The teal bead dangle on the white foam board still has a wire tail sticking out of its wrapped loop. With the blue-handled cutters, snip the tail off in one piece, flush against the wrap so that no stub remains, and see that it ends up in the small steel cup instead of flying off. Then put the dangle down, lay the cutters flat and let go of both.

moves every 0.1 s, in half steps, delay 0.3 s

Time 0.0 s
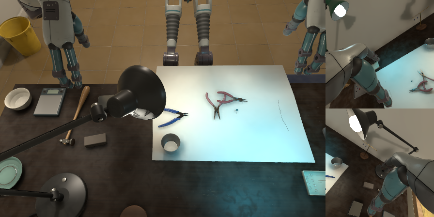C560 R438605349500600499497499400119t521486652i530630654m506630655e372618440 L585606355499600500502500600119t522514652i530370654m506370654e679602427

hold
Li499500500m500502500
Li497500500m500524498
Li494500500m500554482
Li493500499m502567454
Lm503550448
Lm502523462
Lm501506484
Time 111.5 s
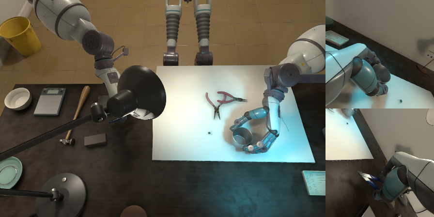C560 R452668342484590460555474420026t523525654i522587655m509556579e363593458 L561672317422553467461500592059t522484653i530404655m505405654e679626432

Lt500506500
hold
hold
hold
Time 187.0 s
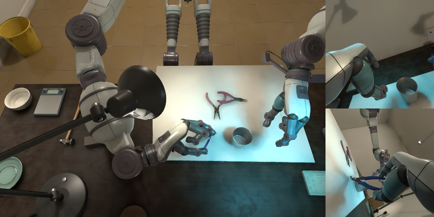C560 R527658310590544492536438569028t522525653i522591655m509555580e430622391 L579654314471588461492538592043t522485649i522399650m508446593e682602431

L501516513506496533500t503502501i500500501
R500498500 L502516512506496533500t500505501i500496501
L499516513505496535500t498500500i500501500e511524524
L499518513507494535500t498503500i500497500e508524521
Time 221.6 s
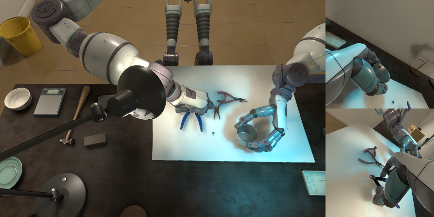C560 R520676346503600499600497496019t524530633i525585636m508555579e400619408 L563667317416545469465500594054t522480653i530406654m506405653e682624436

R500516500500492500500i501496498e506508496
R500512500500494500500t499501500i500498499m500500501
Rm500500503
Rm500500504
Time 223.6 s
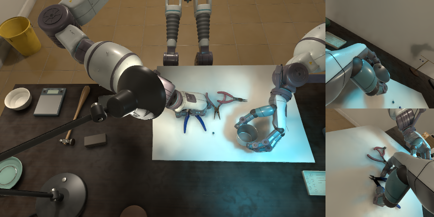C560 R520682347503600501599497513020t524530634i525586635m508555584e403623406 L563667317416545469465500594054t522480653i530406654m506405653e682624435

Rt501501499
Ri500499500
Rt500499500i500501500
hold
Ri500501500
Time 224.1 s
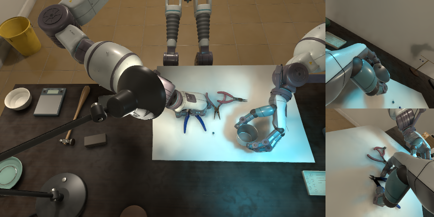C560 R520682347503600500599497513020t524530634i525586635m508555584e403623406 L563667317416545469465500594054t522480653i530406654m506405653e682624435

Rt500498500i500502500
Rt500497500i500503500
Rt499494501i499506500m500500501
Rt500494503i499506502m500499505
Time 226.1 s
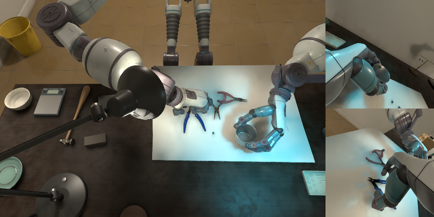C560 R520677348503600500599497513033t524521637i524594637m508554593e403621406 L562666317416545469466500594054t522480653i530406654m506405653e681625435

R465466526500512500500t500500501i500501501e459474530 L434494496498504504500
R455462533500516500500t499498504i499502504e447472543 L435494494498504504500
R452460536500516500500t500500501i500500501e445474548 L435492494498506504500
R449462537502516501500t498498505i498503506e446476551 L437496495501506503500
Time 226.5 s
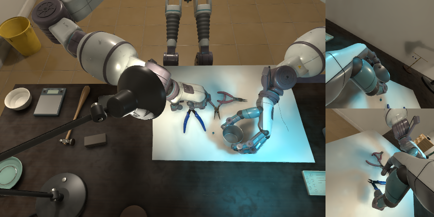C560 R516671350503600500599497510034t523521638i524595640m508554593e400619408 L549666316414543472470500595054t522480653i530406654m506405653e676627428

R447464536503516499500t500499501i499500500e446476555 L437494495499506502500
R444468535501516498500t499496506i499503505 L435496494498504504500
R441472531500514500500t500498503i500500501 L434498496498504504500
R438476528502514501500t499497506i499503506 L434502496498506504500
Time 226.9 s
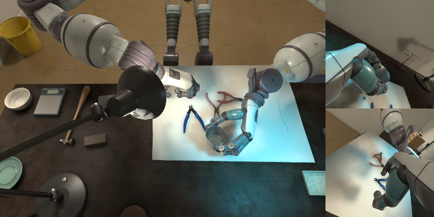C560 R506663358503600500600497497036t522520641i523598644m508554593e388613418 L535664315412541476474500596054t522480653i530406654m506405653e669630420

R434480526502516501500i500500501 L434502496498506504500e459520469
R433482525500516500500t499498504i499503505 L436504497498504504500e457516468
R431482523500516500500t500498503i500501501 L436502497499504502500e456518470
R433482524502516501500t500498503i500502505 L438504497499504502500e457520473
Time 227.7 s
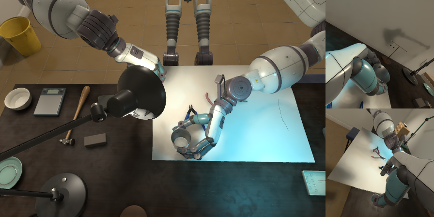C560 R477653370503600499596497473044t522514651i521602652m508554593e368607447 L507665313409536483481500598054t522480653i530406654m506405653e651638406

R459490515500510500500t502498501 L492514499
R479494508502506501500t500499500 L496510498
R493498501
hold
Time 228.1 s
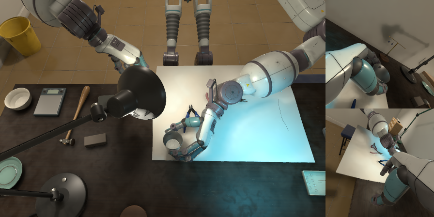C560 R464649375503600498593497463048t522511653i521605654m508554593e361604463 L501668312408535483482500598054t522480653i530406654m506405653e645643404

hold
hold
R500500500 L500500500
L500504500
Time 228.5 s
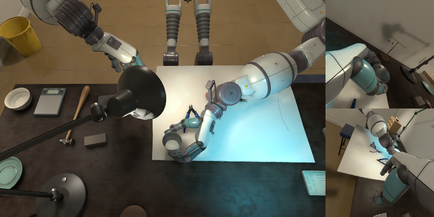C560 R462649375503600499592497461049t522510653i521605654m508554593e360604466 L501669312408535483482500598054t522480653i530406654m506405653e644644404

L500506500
L500506500
L500508500
L500508500
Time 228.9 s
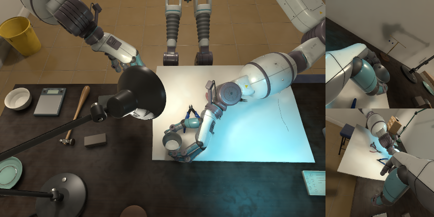C560 R462649375502600499592497462049t521510653i521605654m508554593e360604466 L501670312408535483482500598054t522480653i530406654m506405653e644644404

L500508500
L500508500
L500510500
L500508500
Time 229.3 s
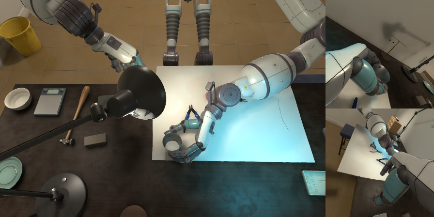C560 R462649375502600499592497461049t521510653i521605654m508554593e360604466 L501671312408535483482500598054t522480653i530406654m506405653e644645405

L500508500
L500500500
L500498500
hold
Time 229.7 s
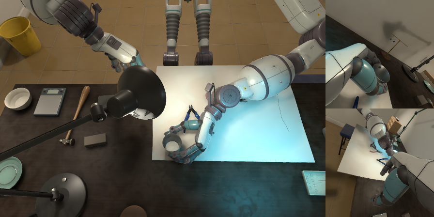C560 R462649375502600499592497461049t521510653i521605654m508554593e360604466 L501673312408535483482500598054t522480653i530406654m506405653e644647405

hold
hold
hold
Lt500494499i499505499m501501500
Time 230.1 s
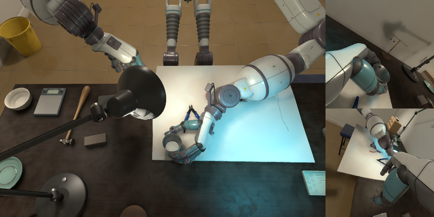C560 R462649375503600499592497461049t521510653i521605654m508554593e360604466 L501673312408535483482500598054t522480653i530406654m506405653e644647405

Lt500499500i500501500m500501500
Lt500501500i500499500m500499500
hold
Lt500501500i500499500m500498500
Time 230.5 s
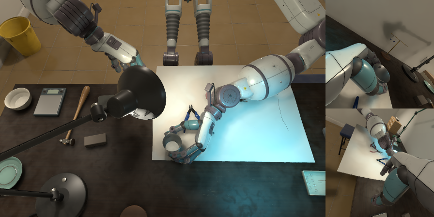C560 R462649375502600499592497461049t521510653i521605654m508554593e360604466 L501673312408535483482500598054t522481653i530406654m506405653e644647405

Li500499500
Lt500504500i500496500m500496500
Lt500507500i500491500m500492500
Lt500509500i500489500m500489501
Lt500510500i500488500m500488501
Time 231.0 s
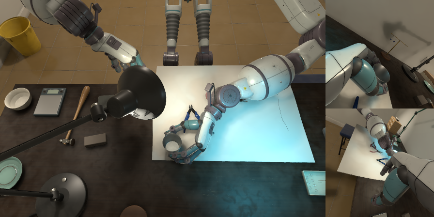C560 R462649375502600499592497461049t521510653i521605654m508554593e360604466 L501673312408535483482500598058t522483653i530404654m506403654e644647405

Lt500509500i500490500m500490501
Li500494500
Lm500498500
hold
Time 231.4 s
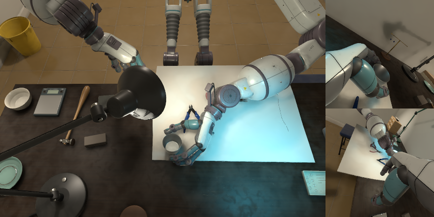C560 R462649375502600499592497461049t521510653i521605654m508554593e360604466 L501673312408535483482500598081t522493653i530391654m506391655e644647405

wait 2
L508494501i500499500m500499500
L518486503t500501500
L528476506t500502500i500498500m500498500
L534470506t500501500i500499500m500499500
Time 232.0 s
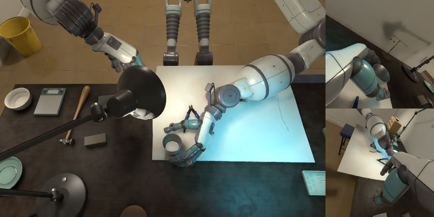C560 R462649375503600499592497462049t521510653i521605654m508554593e360604466 L501673312408535483482500598089t522497653i530388654m506387655e644647405

L539470506t500502500i500498500m500498500
L538472508t500501500e537462511
L547472512500500496500t500502500i500498500m500498500e542452514
L558470516501500494500e550446521
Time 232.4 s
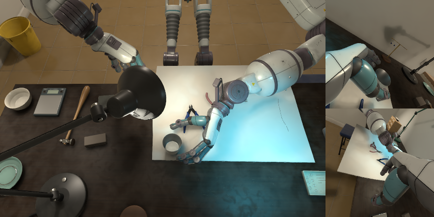C560 R462649375503600499592497461049t521510653i521605654m508554593e360604466 L508667313408535483482500598092t522499653i530386655m506386655e649643407

L573472523502500490500
L585474525502500486500m500499500
L590476530503498484500
L590476530504498485500e561418546
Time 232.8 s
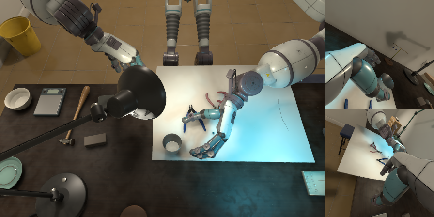C560 R462649375503600499592497462049t521510653i521605654m508554593e360604466 L519661316409538482481500598096t522501653i530384655m506384655e658634411

L590476530504500485500
L591476530503500484500
L590478534504498485500
L590478534504498485500e548440566
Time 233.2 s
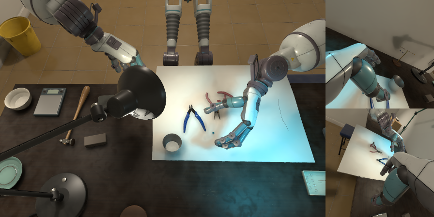C560 R462649375503600499592497461049t521510653i521605654m508554593e360604466 L539656323414548481479501598097t522501653i530384655m506383655e672619420

L588478533504500486500e544444569
L588478533504500486500e544454575
L590480534504498486500e540462578
L585480534504498486500e533476575
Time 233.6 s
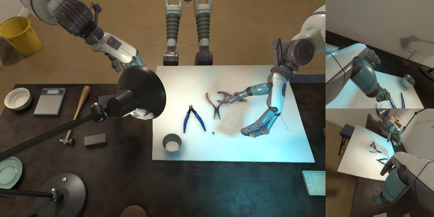C560 R462649375503600499592497462049t521510653i521605654m508554593e360604466 L559651330421558481477501597097t522501653i530384655m506383655e684606435

L567484527505500489500e526486561
L547490518503500493500e517488542
L523496508e507498520
Le502500505
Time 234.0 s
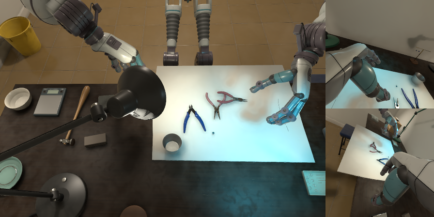C560 R462649375503600499592497461049t521510653i521605654m508554593e360604466 L578647338426565481475501597097t522501653i530384655m506383655e692599451

L500500500
hold
hold
L501500498
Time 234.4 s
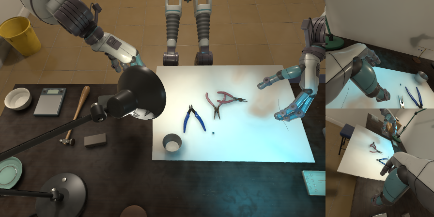C560 R462649375503600499592497462049t521510653i521605654m508554593e360604466 L582646339428567481475501597097t522501653i530384655m506383655e694598457

hold
hold
hold
hold
hold
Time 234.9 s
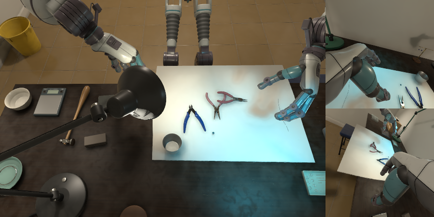C560 R462649375503600499592497461049t521510653i521605654m508554593e360604466 L582646339428567481475500597097t522501653i530384655m506383655e694598457

hold
hold
hold
hold
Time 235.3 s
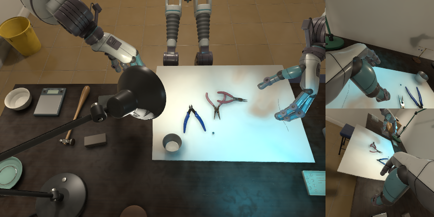C560 R462649375503600499592497461049t521510653i521605654m508554593e360604466 L582646339428567481475500597097t522501653i530384655m506383655e694598457

hold
hold
hold
hold
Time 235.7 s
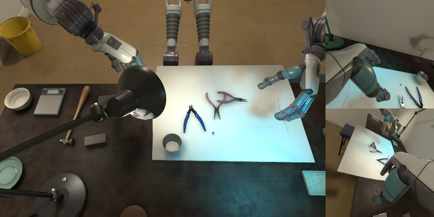C560 R462649375502600499592497461049t521510653i521605654m508554593e360604466 L582646339428567481475500597097t522501653i530384655m506383655e694598457

done
